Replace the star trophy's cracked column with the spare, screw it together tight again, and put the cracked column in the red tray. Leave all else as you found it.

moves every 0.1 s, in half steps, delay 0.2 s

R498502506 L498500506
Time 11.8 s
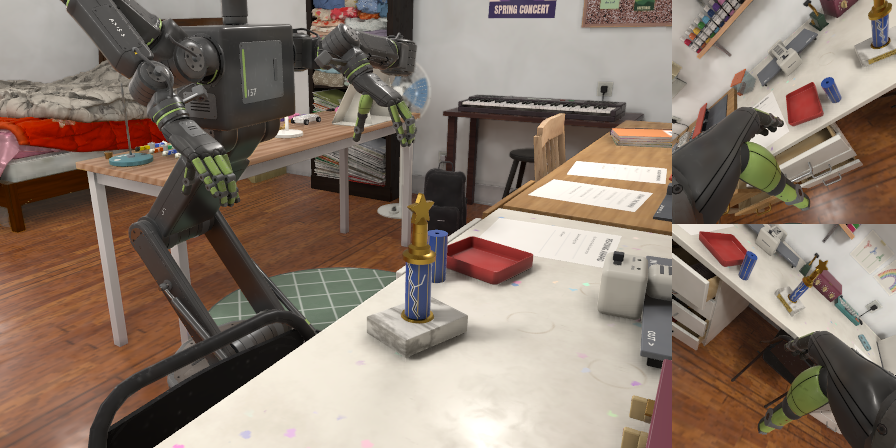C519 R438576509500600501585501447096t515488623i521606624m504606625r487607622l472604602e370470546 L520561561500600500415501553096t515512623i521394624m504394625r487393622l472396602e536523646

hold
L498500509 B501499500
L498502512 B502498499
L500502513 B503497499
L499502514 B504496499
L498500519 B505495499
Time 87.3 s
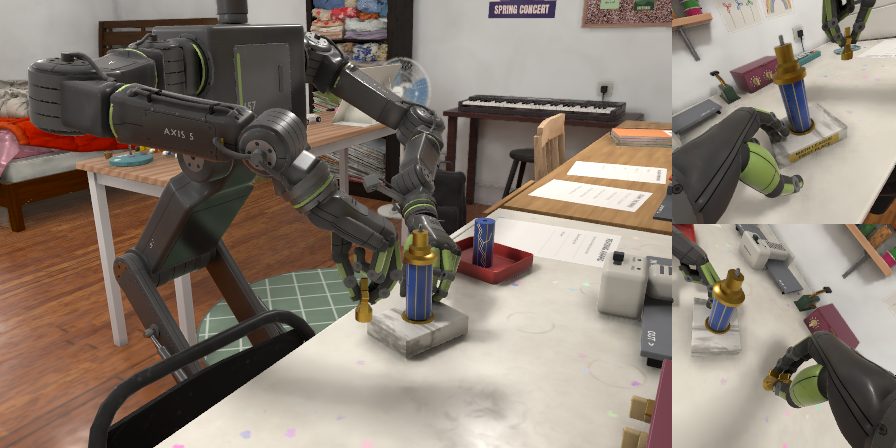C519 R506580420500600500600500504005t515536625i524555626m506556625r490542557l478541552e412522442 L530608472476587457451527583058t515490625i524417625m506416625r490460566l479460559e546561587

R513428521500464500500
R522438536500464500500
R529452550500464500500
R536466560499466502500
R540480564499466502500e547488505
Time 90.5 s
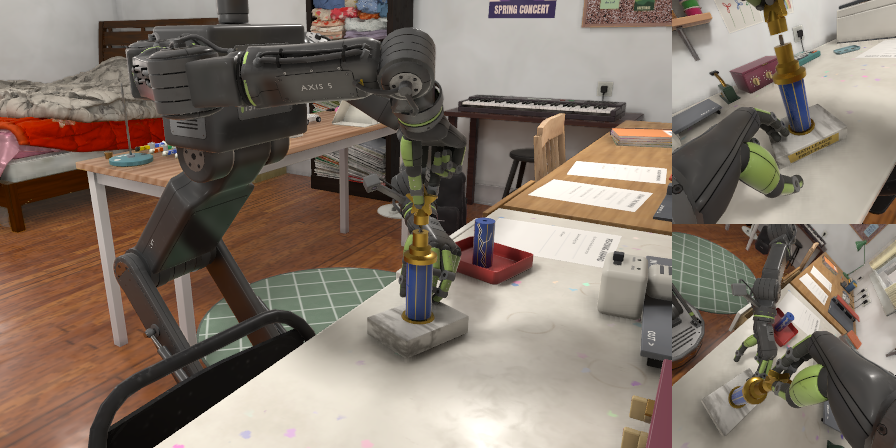C519 R528563454500600502547498588005t515535625i525554626m507556625r490543556l478542551e448520449 L530608472476587457451527583058t515490625i524417625m506416625r490460566l479460559e545561587

R500500500
R500504500
R499506502
R499506502
R499504502
R499504502
R500504503498504499500 Lm500500502
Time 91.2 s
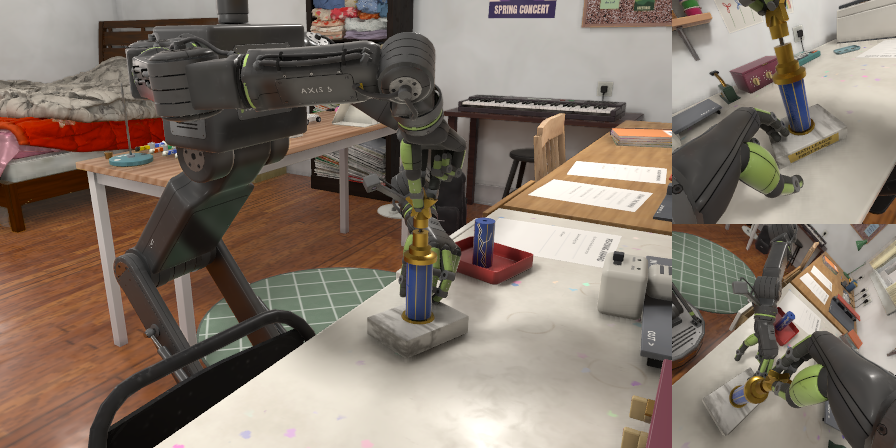C519 R528565454500600502547498588005t515535625i525554626m507556625r490543556l478542551e449521449 L530608472476587457451527583058t515490625i524417625m506416625r490460566l479460559e545561587

R500502503500520500500
R499498502499536502500
R499498502499544502500
R499498502500544500500e460494485
R499498502503528500500
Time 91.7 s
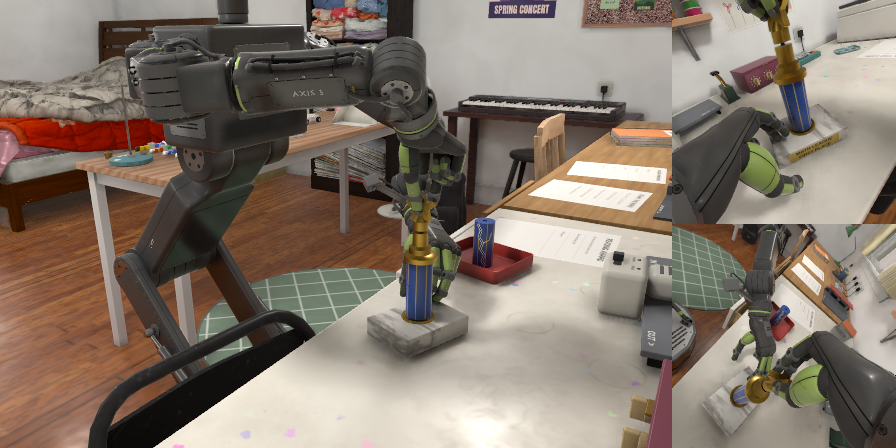C519 R528566454500600501562499578005t515535625i525554626m507556625r490543556l478542551e442521446 L531608472476587457451527583058t515490625i524417625m506417626r490460566l479460559e545561587

Lm499500500
R497498503500502500500
hold
hold
Rt502510497i498494498m500495498 L499508504
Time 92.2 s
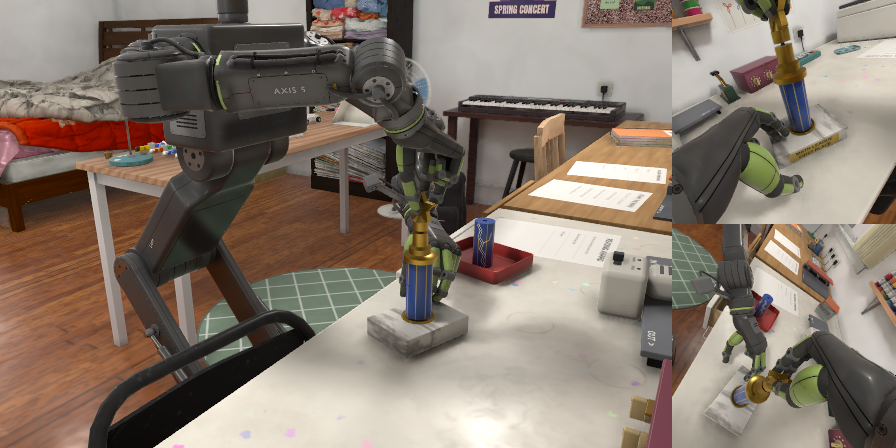C519 R528566454500600502575498566005t515536625i525554626m507556625r490543556l478542551e438520445 L531608471476587457451527583058t515490625i524417625m506417625r490460566l479460559e545561587

Rt501503499i499498499m500498499
Rt500499500i500501500m500501500
Rt500497500i500503500m500503500
R499500502t500495500i500505500m500505500 Lm499499501
Rt501484499i500519499m500516499r500498504l501498502
Rt501475500i500526500m499524500r500499504l500499503
Rt500481500i500522500m499521500r500498507l501498506
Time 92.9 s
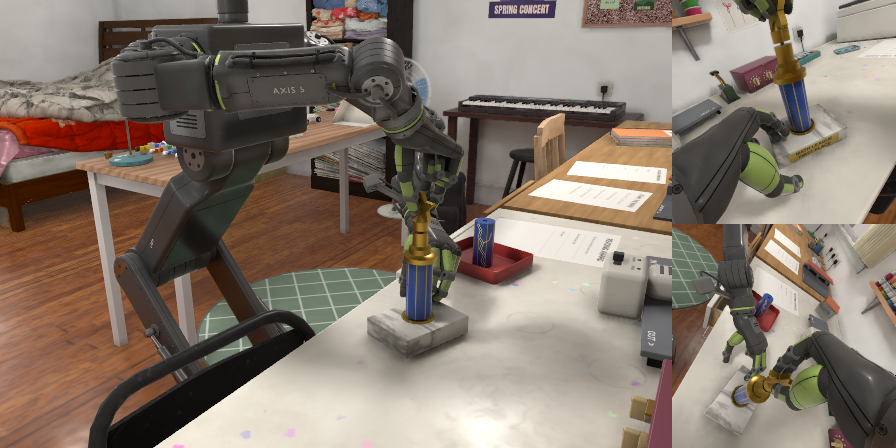C519 R528566454500600502575498566020t515528625i524562626m507564625r490542557l478541551e438521445 L530608472476587457451527583058t515490625i524417625m506416625r490460566l479460559e545561587

Rm500511500l500499504 Lm500500501
Rr500500504l500500502
Rr500500502l500500502
Ri499500500r500500502
R499496507499500502500r500500502
R501494527492500506500l501500501 Lm499500501
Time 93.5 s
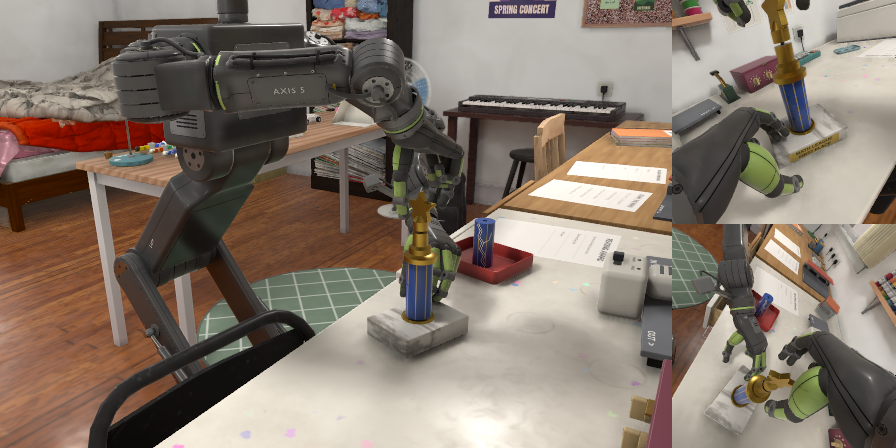C519 R528566454500600502575498566060t515509625i524584626m507584625r490540564l478540558e438521445 L531608472476587457451527583058t515490625i524417625m507416625r490460566l479460559e545561587

R506494549485500511500
R519496559487498513500e535472514
R530500555490498510500l500500501
R542500534495498506500
R551498511497498503500t501502500
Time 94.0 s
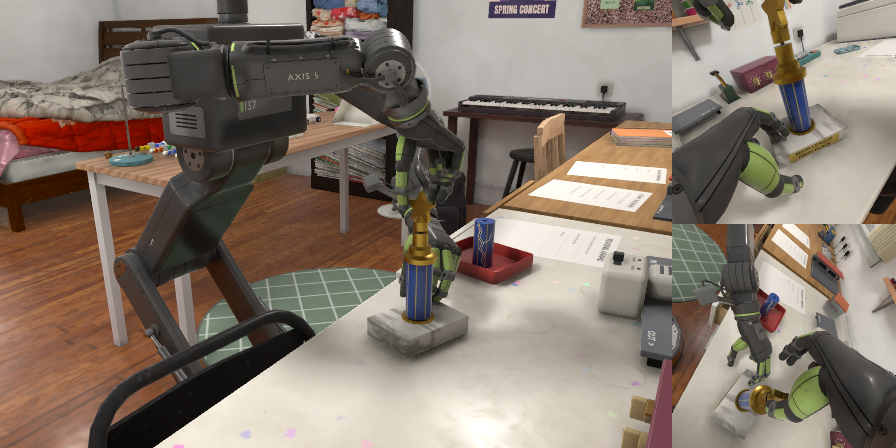C519 R531566463493600494574510567061t514508625i523584626m507584625r490540566l479539559e445516447 L531608472476587457451527583058t515490625i524417625m506417625r490460566l479460559e545561587

R548498485500496500500
R536500465t500503500
R509500451500498500500t499502500
R484498450500498500500 Lm499500501
R461498463498496499500
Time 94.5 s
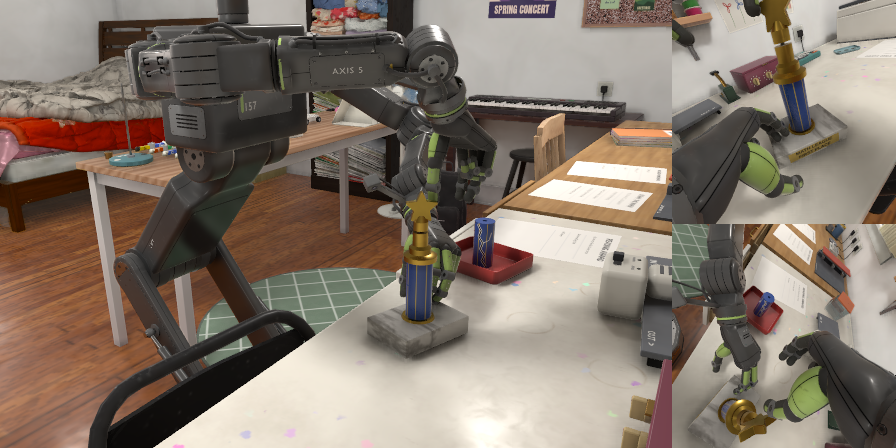C519 R542566461491599492572512568059t516510625i523584626m507584625r490540566l479539560e457517453 L531608472475587457451527583058t515490625i524417625m507416625r490460566l479460559e545561587

R447498483e451498475
R446498510500498500500t499498500e448496475
R455498533500498500500e458494481
R478500549500496500500t500497500
R501498555t502497500
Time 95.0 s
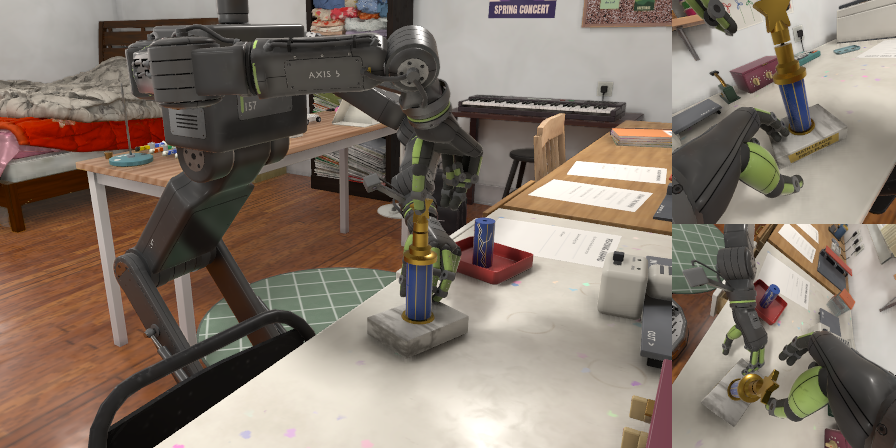C519 R531566456491599492570512570057t514512624i523584626m507584625r490540566l479539560e445516447 L530608472476587457451527583058t515490625i524417625m506417625r490460566l479460559e546561587

R529498547500498500500
R546498532500498500500
R552498506500498500500t502501500
R545498480500496500500t501502500
R526500459t500503500
